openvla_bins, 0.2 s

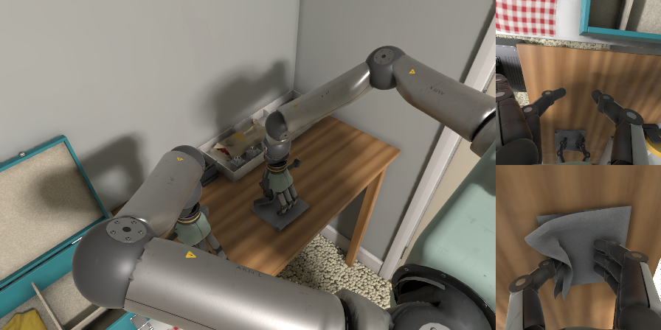R 91 116 1128, 6 74 67, 68 46 -57, 50, tips 0 -37 145, 23 31 147, 0 31 147, -23 31 147. L -134 211 894, -1 69 72, -71 -52 48, 39, tips 0 30 145, 23 -102 130, 0 -27 146, -23 -103 129. Base. Camera 886, -3 -72 -69

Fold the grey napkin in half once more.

128 125 125 127 129 127 101 128 127 128 128 129 128 128 131 128 128 131 128 128 128 128 128 128 128 80 128 128 128 128 128 128 128 128 128 128 128 128 128 128 128
